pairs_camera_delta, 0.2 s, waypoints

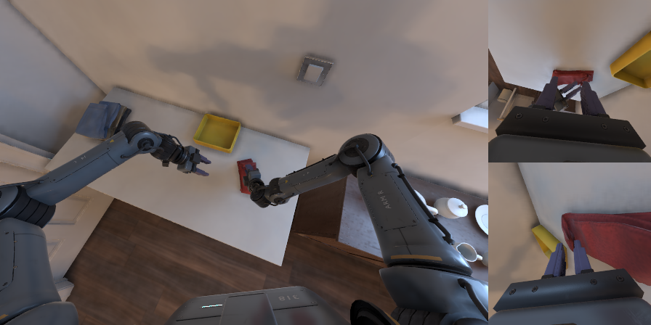R 20 33 816, -23 -49 84, -4 87 49, 20. L -164 24 699, 50 36 79, 9 -93 36, 45. Base. Head -5 69. Camera 826, 0 -36 -93

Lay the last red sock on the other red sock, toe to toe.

R: position x=+1 y=+5 z=-4 rotation rx=-0.2 ry=+0.0 rz=+0.0 | L: rotation rx=-0.1 ry=-0.1 rz=-0.1 | base forward=+0 left=+0 turn_left=+0.0
